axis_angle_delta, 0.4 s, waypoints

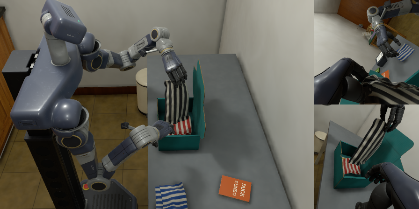R 390 -60 1003, 13 20 -97, 53 81 24, 62, tips 15 9 124, 21 85 125, 4 85 125, -13 86 122, -27 88 110. L 471 134 1136, 41 -30 -86, 1 94 -33, 0, tips 16 -39 123, 21 -55 125, 4 -54 125, -13 -50 122, -28 -52 109. Base. Camera 351 -947 2044, 2 72 -69, 100 -3 0

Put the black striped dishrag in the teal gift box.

right position: 0.0 0.0 0.0; gripper: 6.1; thumb: 0.0 0.0 0.0; index: 0.0 0.0 0.0; middle: 0.0 0.0 0.0; ring: 0.0 0.0 0.0; little: 0.0 0.1 0.0
left position: 1.2 0.6 -8.8; rotation: 0.98 -0.06 -0.19 9.6; gripper: 0.0; thumb: 0.0 -0.3 -0.1; index: 0.0 0.1 0.0; middle: 0.0 0.1 0.0; ring: 0.0 0.0 0.0; little: 0.0 0.0 0.0
base: 0.0 0.0 0.0
